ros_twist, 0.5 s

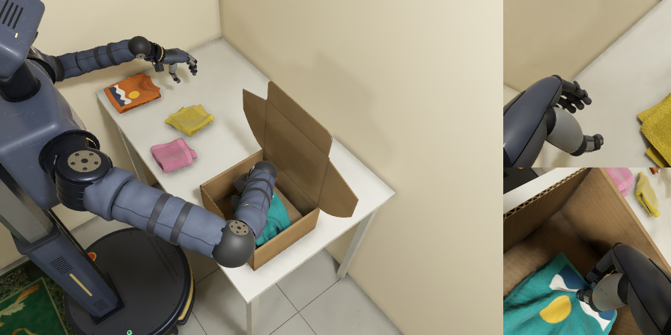R 463 -259 829, 14 -21 -97, -14 96 -23, 1, tips 14 35 125, 19 50 125, 4 51 125, -13 47 122, -28 48 109. L 556 295 903, 17 -1 -98, -98 9 -17, 50, tips 15 -14 125, 21 -79 125, 4 -79 125, -13 -80 122, -28 -82 109. Base. Camera 79 -804 1933, 34 48 -81, 81 -58 0

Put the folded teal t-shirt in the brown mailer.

right_twist: {linear: {x: -0.001, y: 0.024, z: -0.031}, angular: {x: -0.05, y: 0.00, z: 0.00}}
right_gripper: {position: 0.000}
right_thumb: {thumb_x: 0.000, thumb_y: 0.000, thumb_z: 0.000}
right_index: {index_x: 0.000, index_y: 0.000, index_z: 0.000}
right_middle: {middle_x: 0.000, middle_y: 0.000, middle_z: 0.000}
right_ring: {ring_x: 0.000, ring_y: 0.000, ring_z: 0.000}
right_little: {little_x: 0.000, little_y: 0.000, little_z: 0.000}
left_twist: {linear: {x: 0.000, y: 0.000, z: 0.000}, angular: {x: 0.00, y: 0.00, z: 0.00}}
left_gripper: {position: 0.051}
left_thumb: {thumb_x: 0.000, thumb_y: 0.000, thumb_z: 0.000}
left_index: {index_x: 0.000, index_y: 0.000, index_z: 0.000}
left_middle: {middle_x: 0.000, middle_y: 0.000, middle_z: 0.000}
left_ring: {ring_x: 0.000, ring_y: 0.000, ring_z: 0.000}
left_little: {little_x: 0.000, little_y: 0.000, little_z: 0.000}
cmd_vel: {linear: {x: 0.000, y: 0.000}, angular: {z: 0.000}}
